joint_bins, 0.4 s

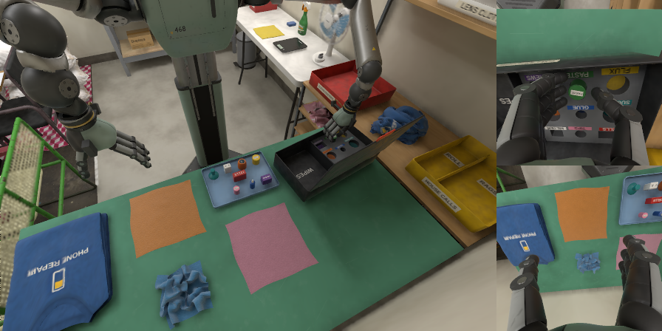R joints 134 46 -136 106 -70 24 52, 515 -324 356, 0 0 -100, 0 100 0, 126, tips 0 -75 145, 23 74 147, 0 74 147, -23 74 147. L joints 88 73 -123 90 -55 5 17, 423 499 77, -3 -9 -100, 0 100 -9, 38, tips 0 28 145, 23 -26 146, 0 -28 147, -23 -26 146. Torso joints 837. Base. Camera 955 -128 820, -55 21 -81, 35 94 0

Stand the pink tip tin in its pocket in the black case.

128 128 128 128 128 128 128 255 128 128 128 128 128 128 128 128 128 128 128 128 145 139 137 143 102 125 130 73 128 128 128 128 128 128 128 129 128 128 128 128 128 128 128 128
